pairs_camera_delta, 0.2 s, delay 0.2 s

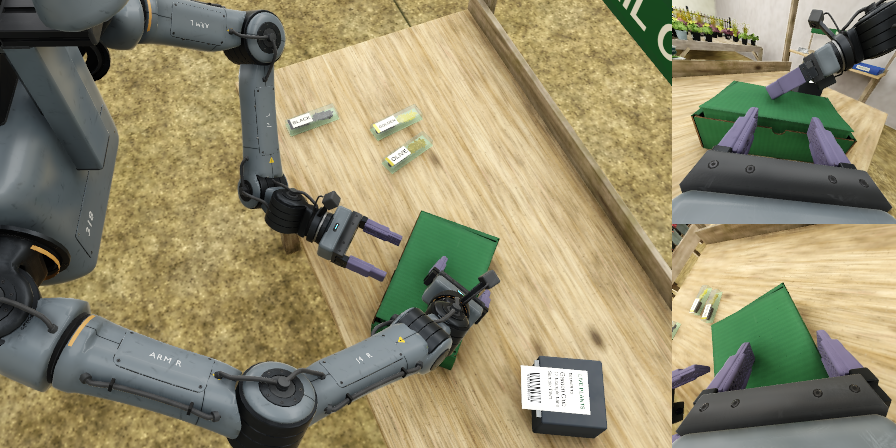R 232 105 1305, 31 -29 90, 78 62 -8, 88. L 95 61 1321, 91 41 -8, -40 81 -43, 70. Base. Camera 1289, -2 -48 -88

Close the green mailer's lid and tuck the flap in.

R: position x=-3 y=+4 z=+9 rotation rx=-1.3 ry=+0.4 rz=-3.1 grip=-1 | L: position x=-19 y=-13 z=-6 rotation rx=+0.0 ry=+0.0 rz=+0.0 | base forward=+0 left=+0 turn_left=+0.0
